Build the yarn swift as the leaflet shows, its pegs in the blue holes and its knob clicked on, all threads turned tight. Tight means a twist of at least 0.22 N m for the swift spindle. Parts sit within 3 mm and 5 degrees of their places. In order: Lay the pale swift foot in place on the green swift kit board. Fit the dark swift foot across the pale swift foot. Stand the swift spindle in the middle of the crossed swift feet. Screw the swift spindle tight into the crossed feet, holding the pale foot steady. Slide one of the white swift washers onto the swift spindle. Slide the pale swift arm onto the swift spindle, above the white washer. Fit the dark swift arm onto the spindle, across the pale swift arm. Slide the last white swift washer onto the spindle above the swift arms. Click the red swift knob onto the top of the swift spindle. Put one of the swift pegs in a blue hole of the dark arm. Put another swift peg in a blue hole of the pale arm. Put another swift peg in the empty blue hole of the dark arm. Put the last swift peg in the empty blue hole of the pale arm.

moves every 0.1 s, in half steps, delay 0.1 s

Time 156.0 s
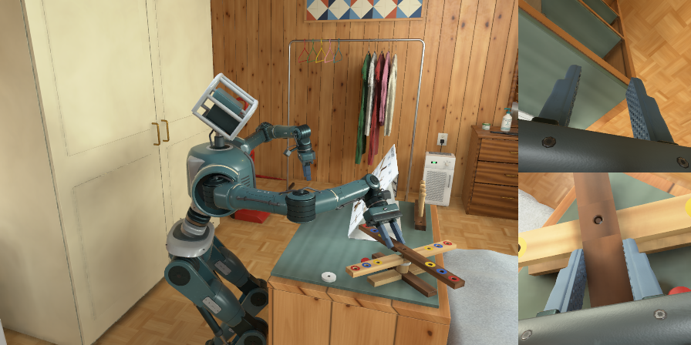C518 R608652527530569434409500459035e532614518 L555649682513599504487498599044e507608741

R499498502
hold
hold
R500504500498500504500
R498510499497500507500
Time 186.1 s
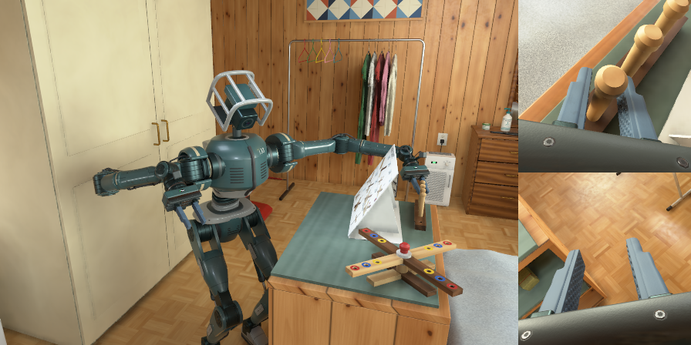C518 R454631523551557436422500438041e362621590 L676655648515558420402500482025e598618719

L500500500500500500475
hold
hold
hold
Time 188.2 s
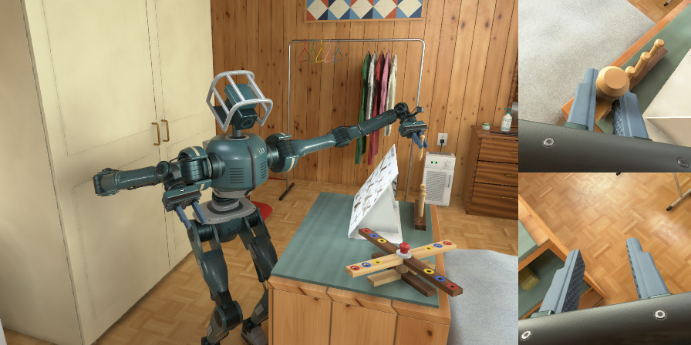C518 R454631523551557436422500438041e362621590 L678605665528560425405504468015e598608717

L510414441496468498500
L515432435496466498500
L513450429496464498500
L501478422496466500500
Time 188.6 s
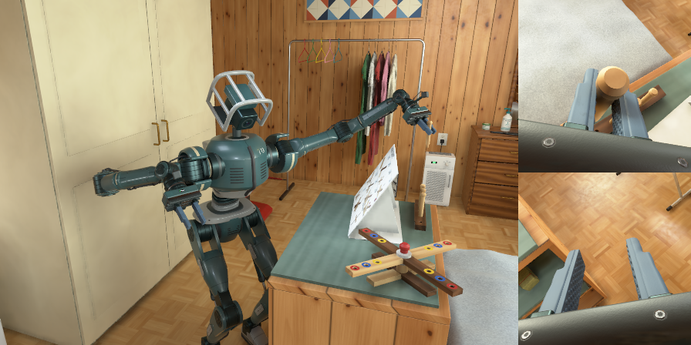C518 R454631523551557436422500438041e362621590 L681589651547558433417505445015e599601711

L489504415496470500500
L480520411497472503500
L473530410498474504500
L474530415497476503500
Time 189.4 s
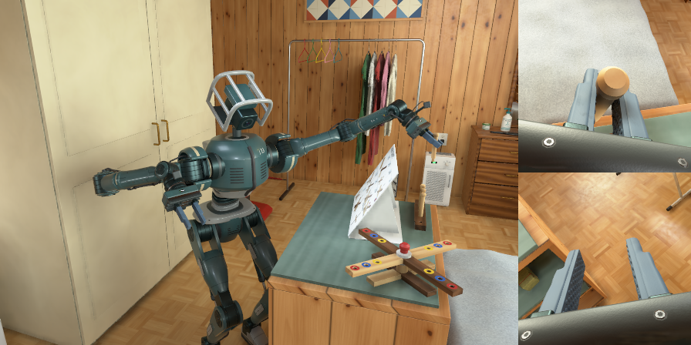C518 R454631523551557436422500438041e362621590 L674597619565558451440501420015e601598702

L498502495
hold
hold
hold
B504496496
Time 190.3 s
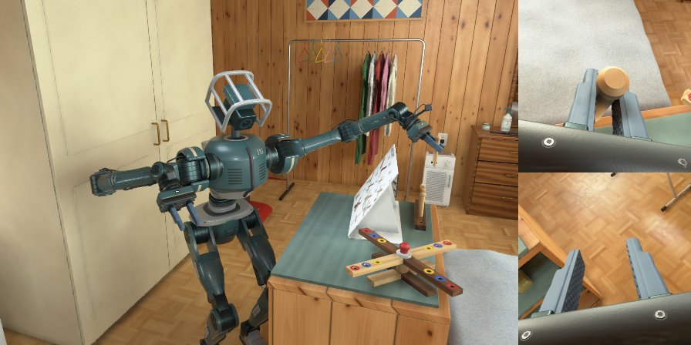C518 R446630517548557434419500441041e356621588 L670597603563557448436500423015e600598686

B530469462
B532466459
B532465459
B531466460
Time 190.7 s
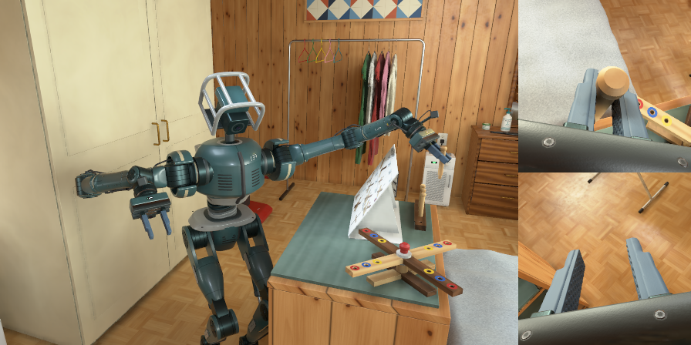C518 R425631502540557428413500451041e342621583 L656598561557558441428501431015e597598651

B530468462
B527472466
B522477471
B517482478
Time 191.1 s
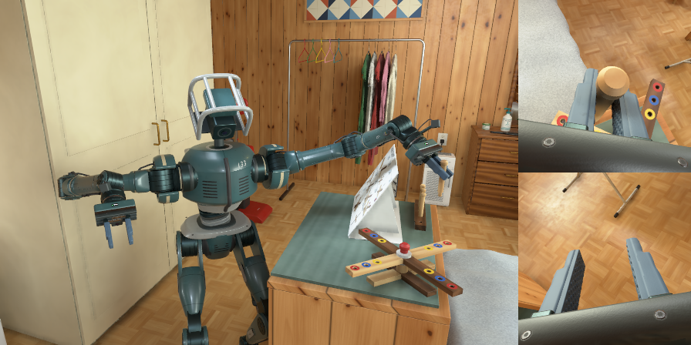C518 R400631490531557424408500462041e330621580 L637598519549558435420501440015e591598621

B511488486
L501500503
hold
hold
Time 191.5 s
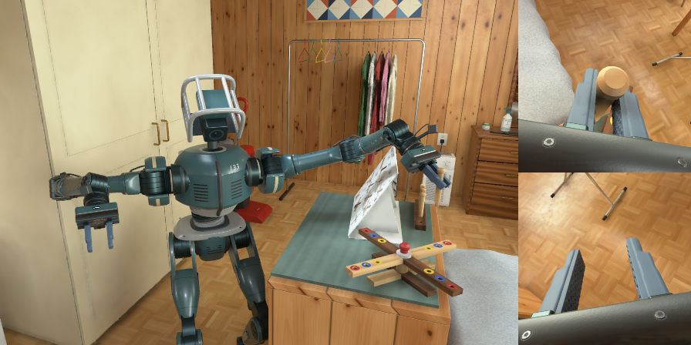C518 R395631487529557423407500464041e327621580 L632597511548558434419501442015e589598614

hold
hold
hold
hold
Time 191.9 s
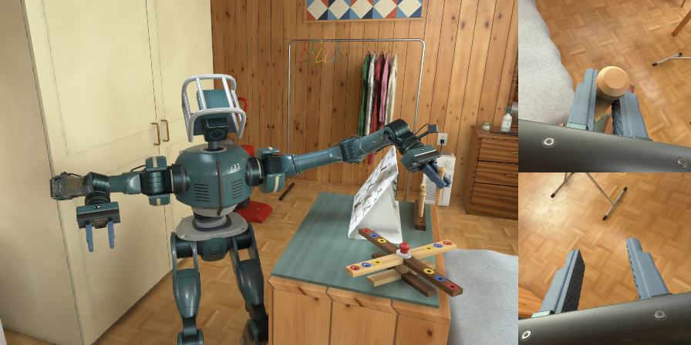C518 R395631488529557423407500464041e327621580 L633597512548557433419501442015e589598614

L498516495500496500500
L494534489500490500500
L490558483500484500500
L488576477500478500500
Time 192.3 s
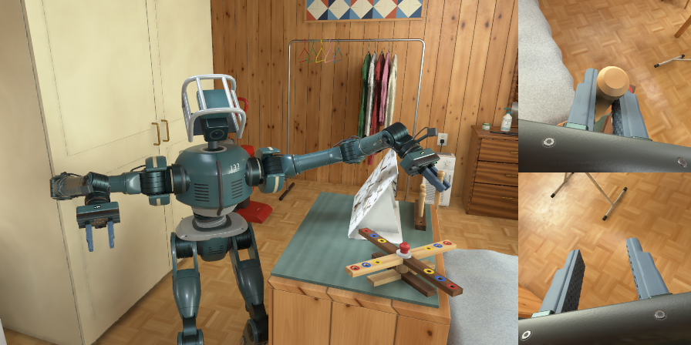C518 R395631488529557423407500464041e327621580 L632602511551557436422501438015e589600613

L486588472500474500500
L485594470500474500500
L484590471500476500500
L487578479500480500500e495506467
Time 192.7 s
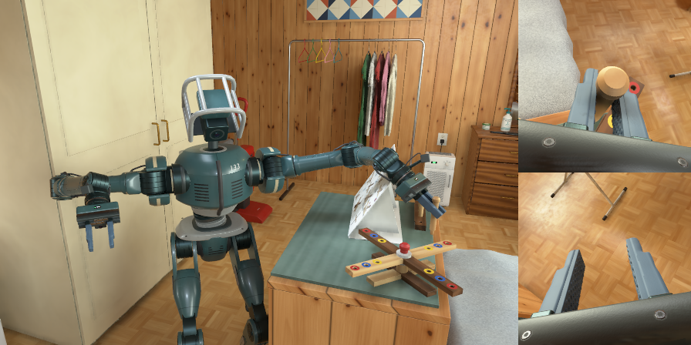C518 R395631488529557423407500464041e327621580 L629622505563557447435501424015e589603606

L492556488499488502500e496502479
L498538495
L500520500500498500500
L500506500
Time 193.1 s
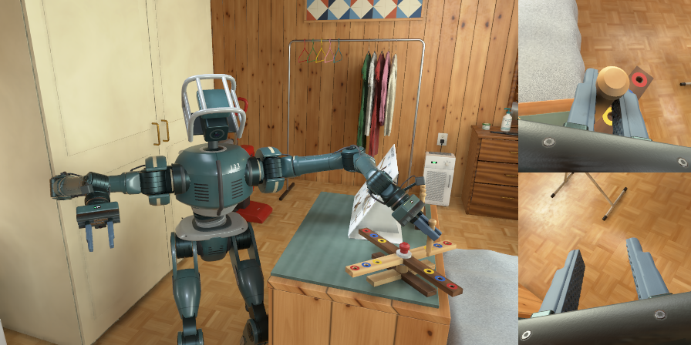C518 R395631488529557423407500464041e327621580 L628634502566557452441501419015e589604604

hold
hold
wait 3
L501498503
hold
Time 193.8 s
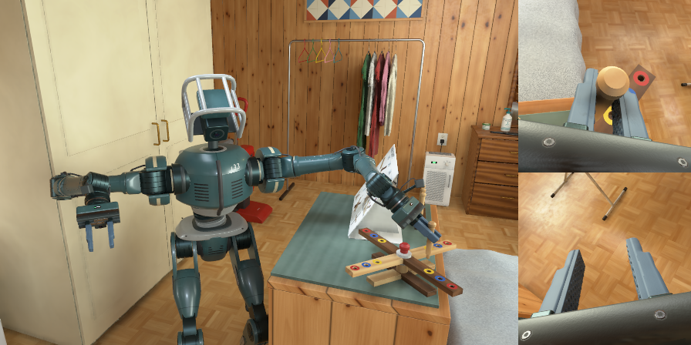C518 R395631488529557423407500464041e327621580 L628634502567557452441501419015e589604603

hold
hold
L501502483
L504506465
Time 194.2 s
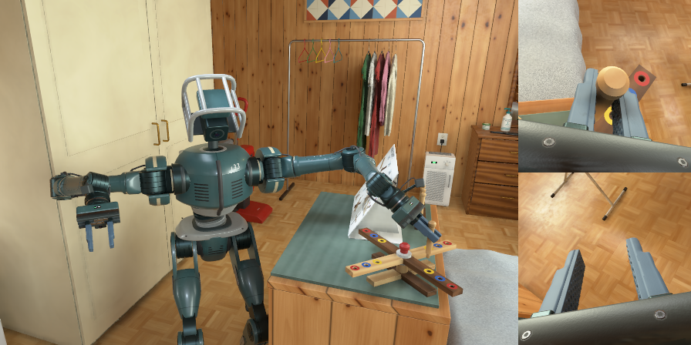C518 R395631488529557423407500464041e327621580 L628633502567557452441501419015e588603602

L506508450
L507508442
L506508441499500502500
L504510450
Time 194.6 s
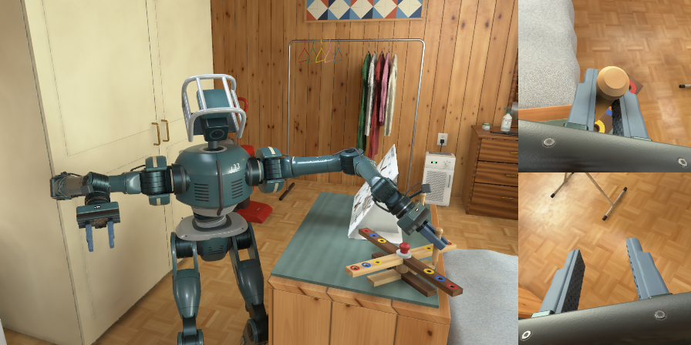C518 R395631488529557423407500464041e327621580 L630635491566558452441501419015e584603590

L503512468500500500500
L502514486
L502510496
hold
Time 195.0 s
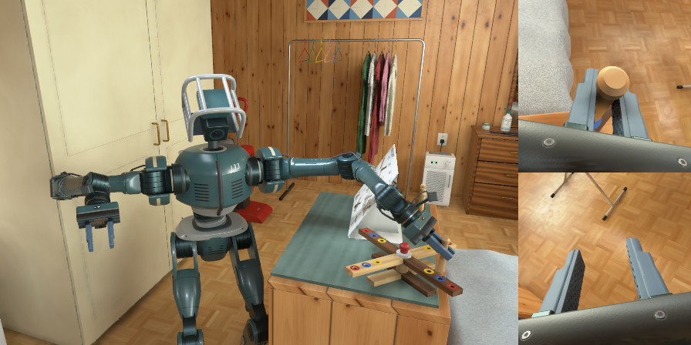C518 R395631488529557423407500464041e327621580 L630638485566558453442500419015e582605585

hold
hold
L500500500500500500509
L500502500
L500502500500500500509
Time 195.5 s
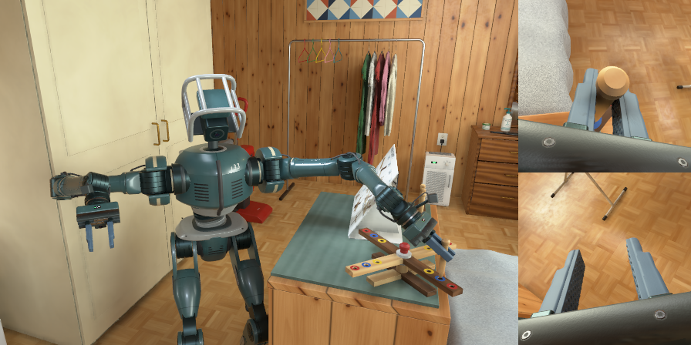C518 R395631488529557423407500464041e327621580 L630638485566558452442500419015e582605585

L500502500500500500509
L500500500500500500509
hold
L500500500500500500509
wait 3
L500502500
L499504502
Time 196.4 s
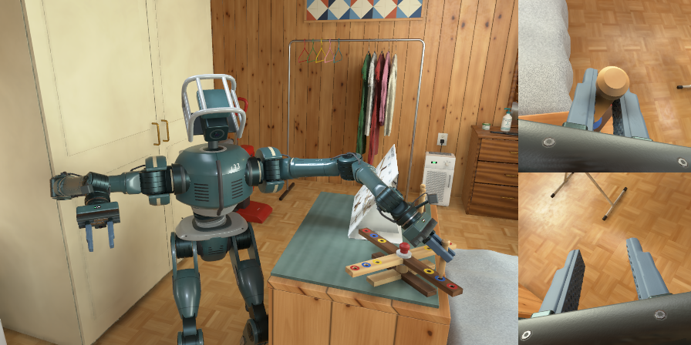C518 R395631488529557423407500464041e327621580 L630639485566558452442500419016e582605585

L499506502
L502506501
hold
L500502500
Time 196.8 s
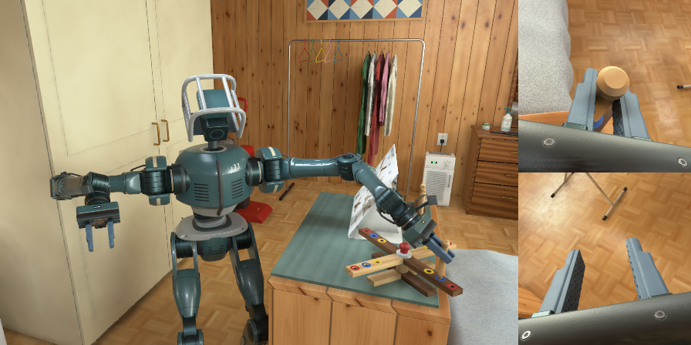C518 R395631488529557423407500464041e327621580 L630640485566558452442500419016e582605585

hold
L500500500
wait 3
L500502500
hold
L500502500
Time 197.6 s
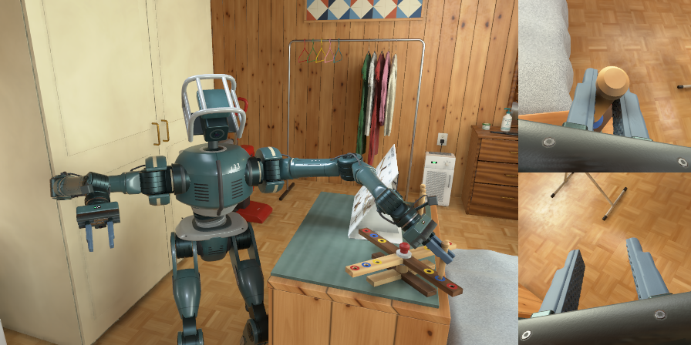C518 R395631488529557423407500464041e327621580 L630640485566558452442500419016e582605585

L500502500
hold
L500502500
hold
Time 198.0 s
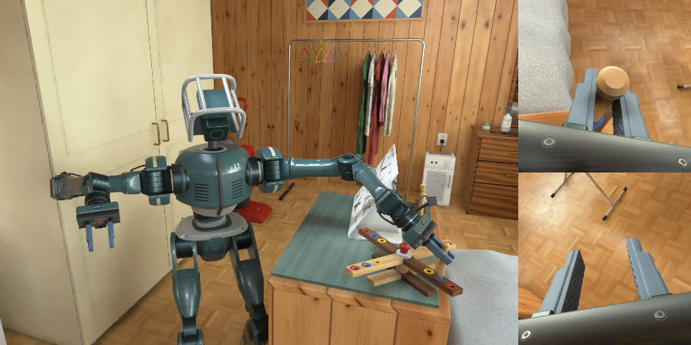C518 R395631488529557423407500464041e327621580 L630641485566558452442500419016e582606585

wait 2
L500502500
L500504500
L500504500
L500504500
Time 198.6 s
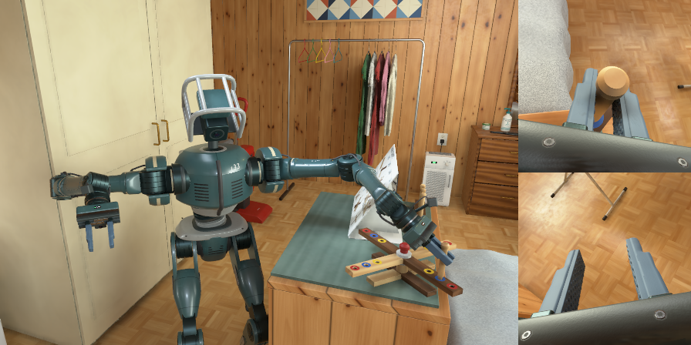C518 R395631488529557423407500464041e327621580 L630641485566558452442500419016e582606585

L500506500
L500506500
L500506500
L500506500
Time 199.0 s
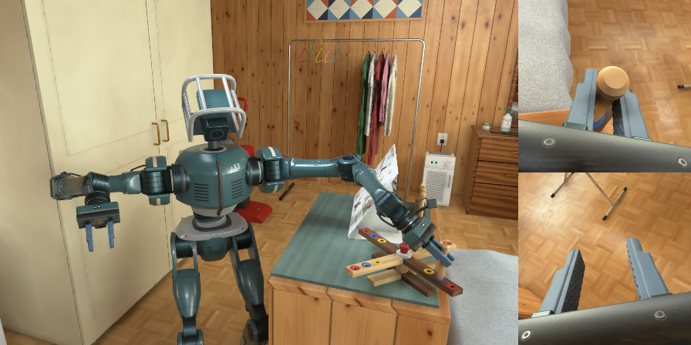C518 R395631488529557423407500464041e327621580 L630642485566558452442500419016e582606585

hold
hold
hold
L502500501500498500500
L506500502500496500500
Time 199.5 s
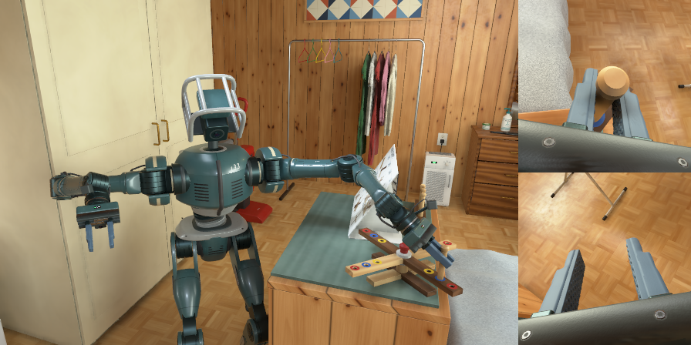C518 R395631488529557423407500464041e327621580 L631643485567558453442500418016e582606585

L507500503500496500500
L505498504500496500500
L500498500e496492498
L494500498500504500500
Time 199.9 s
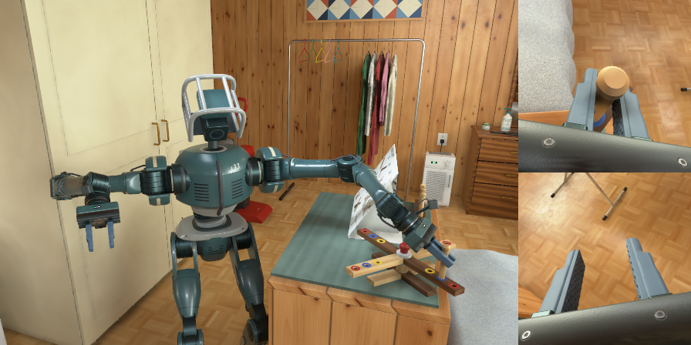C518 R395631488529557423407500464041e327621580 L631643485568558454444500417016e582606584

L494500498
hold
hold
hold
L500500500500500500518
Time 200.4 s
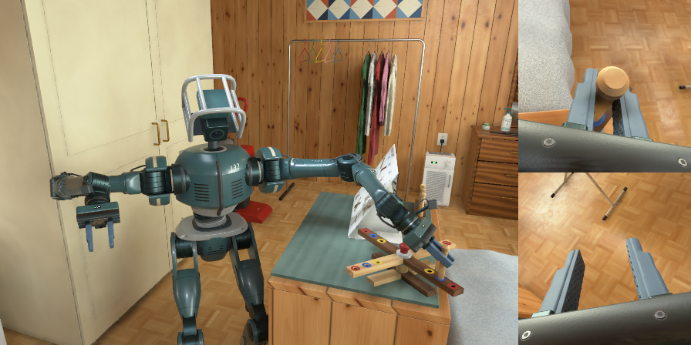C518 R395631488529557423407500464041e327621580 L631643485567558453443500418016e582606585

hold
hold
hold
hold
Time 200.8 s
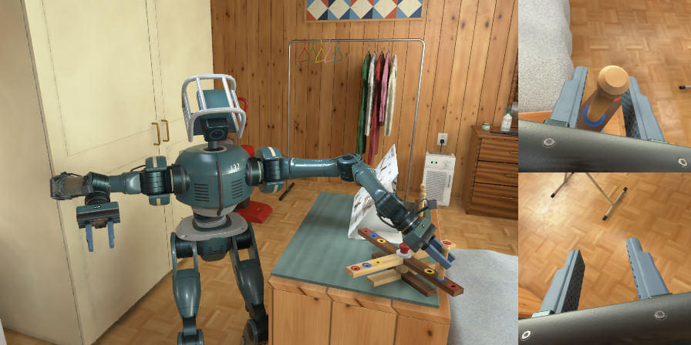C518 R395631488529557423407500464041e327621580 L631643485567558453443500418034e582606585

hold
hold
hold
hold
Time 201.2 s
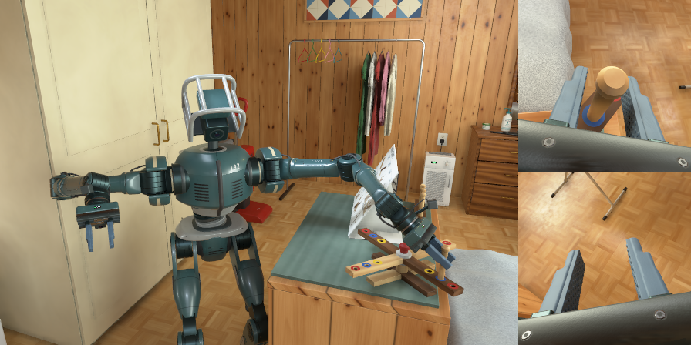C518 R395631488529557423407500464041e327621580 L631643485567558453443500418034e582606585

hold
hold
hold
hold
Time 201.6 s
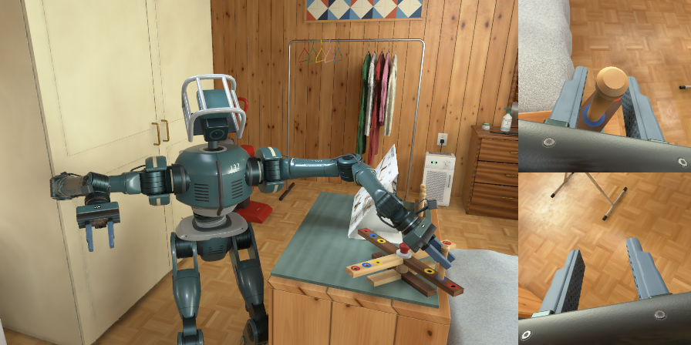C518 R395631488529557423407500464041e327621580 L631643485567558453443500418034e582606585

hold
hold
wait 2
L488494508500500500495
L475488518
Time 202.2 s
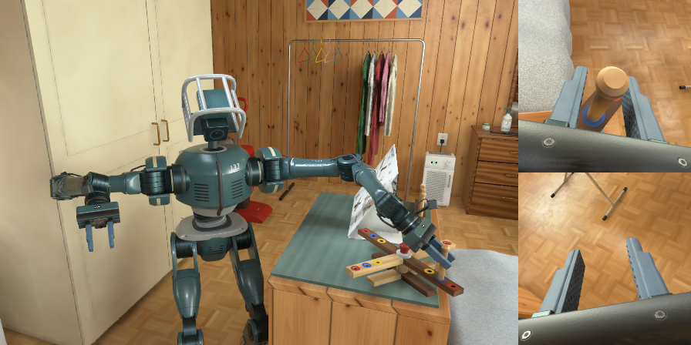C518 R395631488529557423407500464041e327621580 L630642486567558453443500418029e583605586

L467482527
L463476530500502500500
L464458528502510501500
L470438524502518501500
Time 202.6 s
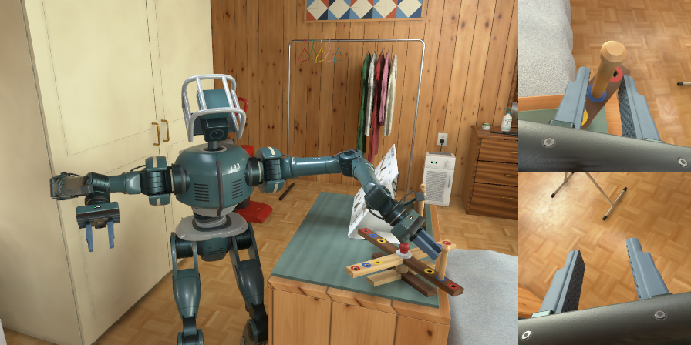C518 R395631488529557423407500464041e327621580 L621634492564558450438501421029e585603594

L483418519502526501500
L496406515502528501500
L503400514500528500500e503474529
L509398515500526500500
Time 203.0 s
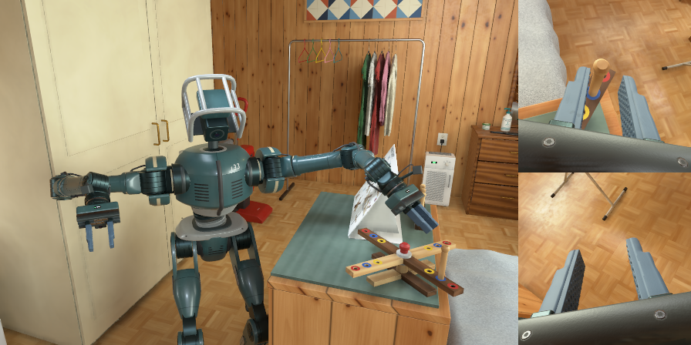C518 R395631488529557423407500464041e327621580 L620616495554559440425501434029e587598602

L511400516500524500500
L512400514500522500500
L510410513498520499500
L506422511498518499500
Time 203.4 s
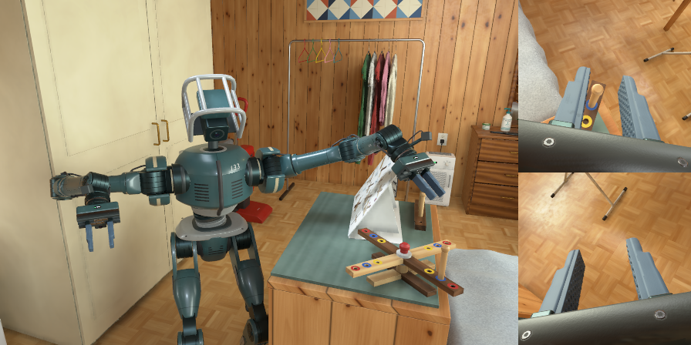C518 R395631488529557423407500464041e327621580 L622595499542558431415500448029e586594604

L508442508498512499500
L505462504500506500500
L502482501
hold
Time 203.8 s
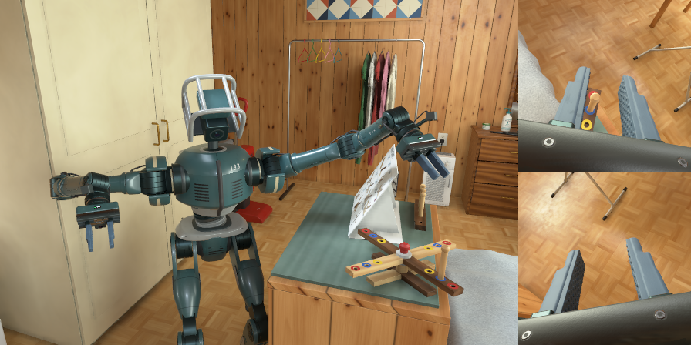C518 R395631488529557423407500464041e327621580 L623585500538558428412500453029e584591602

hold
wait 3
L502502501
hold
L500502500
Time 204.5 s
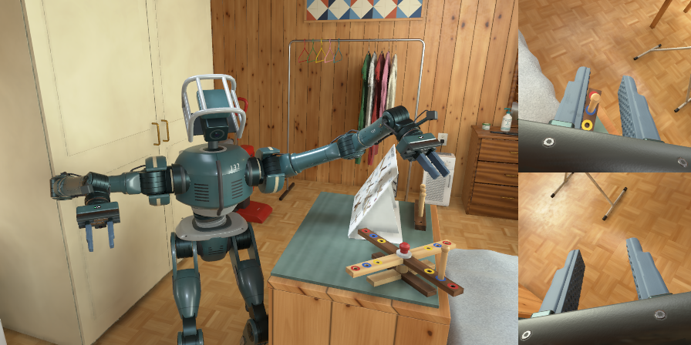C518 R395631488529557423407500464041e327621580 L623586500538558428412500453029e585591602

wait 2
B498501501
B495505504
B490510508
B485515512
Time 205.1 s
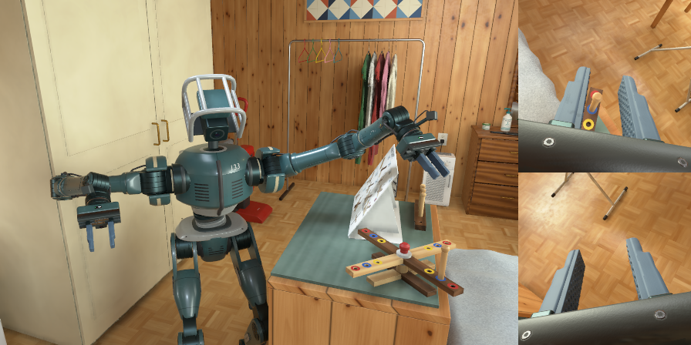C518 R398631490530557424407500463041e329621581 L626586504539558429412500452029e586591606

B479520516
B475524520
B472528523
B468531525
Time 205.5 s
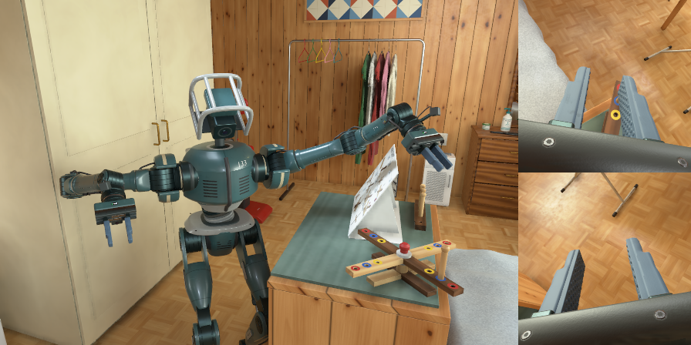C518 R412631500535557426409500458041e338621587 L639586528543558431415500447029e593591627

B465533527
B464534528
B464534529
B463535529
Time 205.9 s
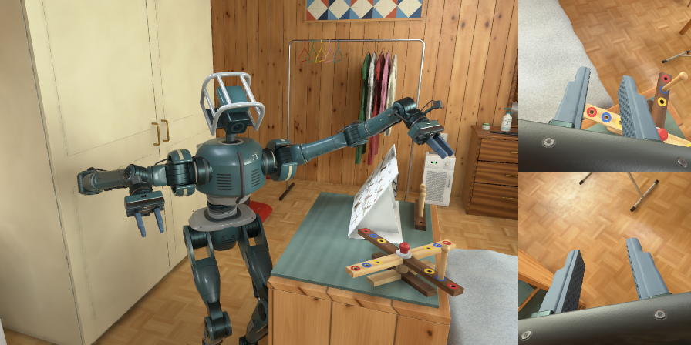C518 R430631514540557428413500451041e351621596 L654586559548558434420500441029e601591658

B464534528
B466532527
B468530526
B471528523
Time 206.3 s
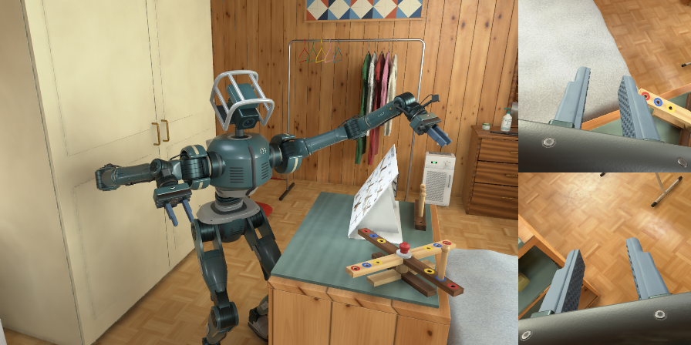C518 R450631533547557433418500443041e362621606 L669586599554558439426500433029e607591689

B475525520
B479520517
B484516513
L498498499501500498500 B489511509
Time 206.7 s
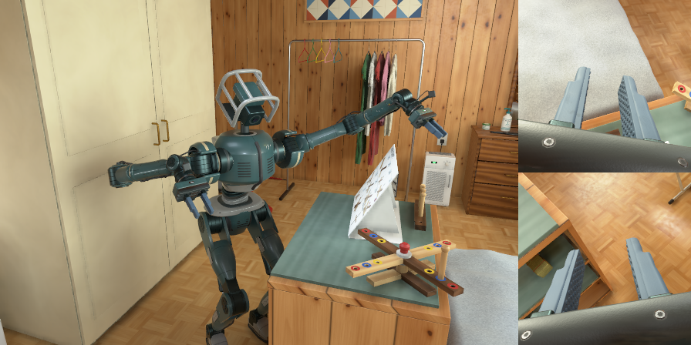C518 R461630545550557435421500439041e369621613 L675586623557558442429500429029e609591709

B494506504
hold
L499500497
hold
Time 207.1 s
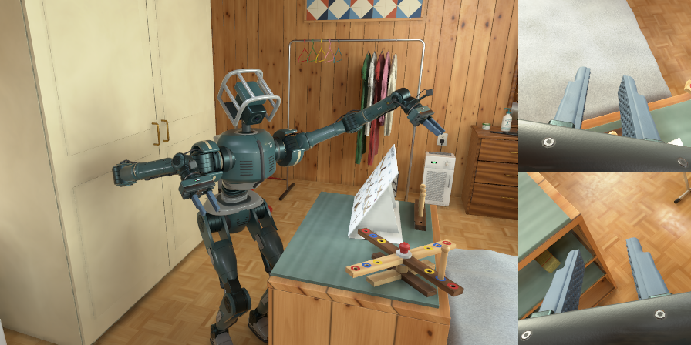C518 R462631547551557435421500438041e370621614 L676586626558558443430500429029e609591712

hold
hold
L509496510500502500500
L520494524500506500500
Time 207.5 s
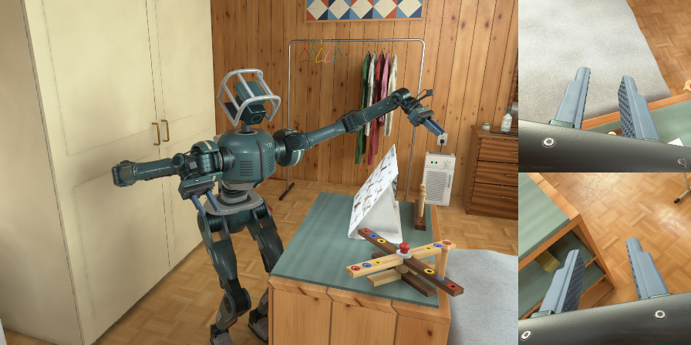C518 R462631547551557435421500438041e370621614 L677586626558558443429501429029e609591713

L533496540501512498500
L541502550499518497500
L542520553499524497500
L535540550498530499500
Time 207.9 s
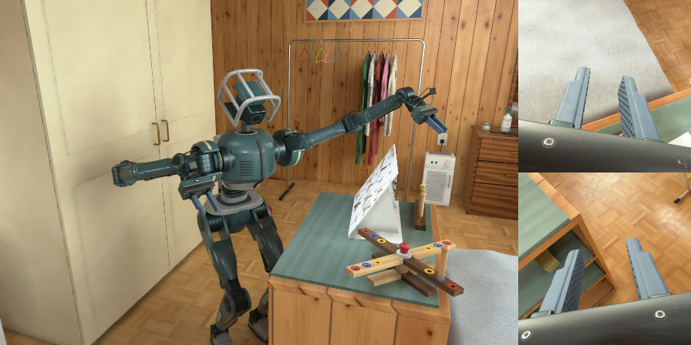C518 R462631547551557435421500438041e370621614 L684586635552557436422501437029e610594716

L521562537498534499500
L510578526500534500500
L502590520500534500500
L497594518498536499500
